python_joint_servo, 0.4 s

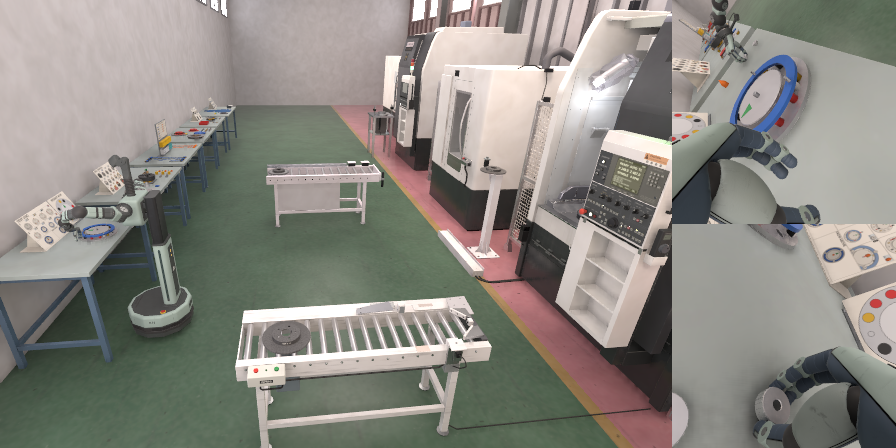R joints 114 71 0 50 -24 -61 -91, 407 -597 862, 0 1 -100, 71 70 1, 23, tips 12 23 104, 20 59 105, 5 57 104, -8 34 53. L joints 131 52 39 112 30 -35 -111, 427 185 970, 0 0 -100, -1 100 0, 35, tips 12 -16 104, 20 -63 105, 5 -63 105, -8 -34 55. Torso joints 738. Base. Camera -1189 3054 2307, -12 -91 -41, -99 12 1
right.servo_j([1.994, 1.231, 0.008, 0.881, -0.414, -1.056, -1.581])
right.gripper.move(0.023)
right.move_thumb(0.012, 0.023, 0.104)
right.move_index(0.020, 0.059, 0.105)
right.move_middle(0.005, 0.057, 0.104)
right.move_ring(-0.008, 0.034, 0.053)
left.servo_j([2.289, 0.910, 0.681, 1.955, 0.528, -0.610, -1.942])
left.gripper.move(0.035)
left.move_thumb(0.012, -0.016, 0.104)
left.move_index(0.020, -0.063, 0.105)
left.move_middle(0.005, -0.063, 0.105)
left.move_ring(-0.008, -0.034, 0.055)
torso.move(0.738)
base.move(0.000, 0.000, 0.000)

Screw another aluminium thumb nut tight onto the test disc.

right.servo_j([2.052, 1.227, -0.048, 0.898, -0.421, -1.056, -1.572])
right.gripper.move(0.008)
right.move_thumb(0.015, 0.043, 0.098)
right.move_index(0.018, 0.045, 0.102)
right.move_middle(0.004, 0.047, 0.101)
right.move_ring(-0.008, 0.034, 0.051)
left.servo_j([2.289, 0.911, 0.681, 1.956, 0.528, -0.610, -1.942])
left.move_thumb(0.012, -0.015, 0.104)
left.move_ring(-0.008, -0.034, 0.056)
